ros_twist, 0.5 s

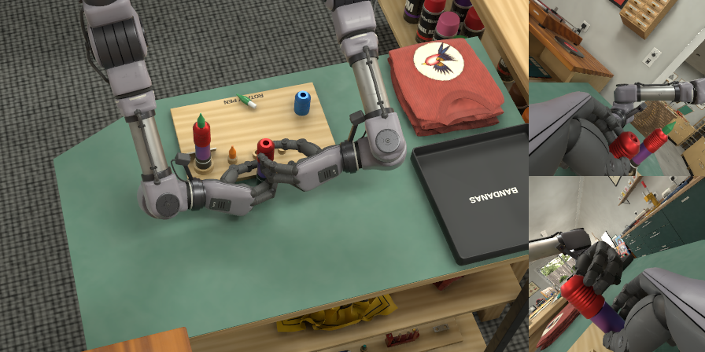R 242 51 859, -59 78 -23, 79 61 1, 23, tips 14 28 124, 22 65 125, 5 65 125, -12 43 55, -28 40 51. L 247 64 923, -70 -67 -24, -69 73 0, 26, tips 13 -27 124, 23 -70 125, 5 -68 125, -11 -41 62, -27 -38 56. Base. Camera 1181 -223 2321, -53 16 -83, 25 97 3

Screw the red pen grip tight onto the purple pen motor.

right_twist: {linear: {x: 0.000, y: 0.000, z: 0.000}, angular: {x: 0.00, y: 0.00, z: 0.00}}
right_gripper: {position: 0.008}
right_thumb: {thumb_x: 0.000, thumb_y: 0.000, thumb_z: 0.000}
right_index: {index_x: 0.000, index_y: 0.000, index_z: 0.000}
right_middle: {middle_x: 0.000, middle_y: 0.000, middle_z: 0.000}
right_ring: {ring_x: 0.000, ring_y: 0.000, ring_z: 0.000}
right_little: {little_x: 0.000, little_y: 0.000, little_z: 0.000}
left_twist: {linear: {x: -0.006, y: 0.006, z: -0.001}, angular: {x: -0.01, y: 0.00, z: 1.24}}
left_gripper: {position: 0.035}
left_thumb: {thumb_x: 0.002, thumb_y: 0.011, thumb_z: 0.001}
left_index: {index_x: 0.000, index_y: -0.009, index_z: 0.000}
left_middle: {middle_x: 0.000, middle_y: -0.009, middle_z: 0.000}
left_ring: {ring_x: 0.000, ring_y: 0.000, ring_z: 0.000}
left_little: {little_x: 0.000, little_y: 0.000, little_z: 0.000}
cmd_vel: {linear: {x: 0.000, y: 0.000}, angular: {z: 0.000}}
